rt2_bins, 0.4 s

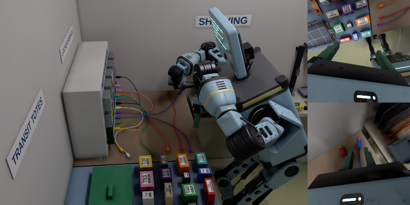R 330 -502 65, -20 -54 -82, -94 35 0, 32. L 356 214 334, 0 0 -100, -48 -88 1, 110. Base. Camera 626 1227 1056, -6 -84 -53, -100 8 -1

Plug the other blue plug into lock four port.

0 119 110 104 128 126 128 182 128 128 128 128 128 128 0 128 128 128
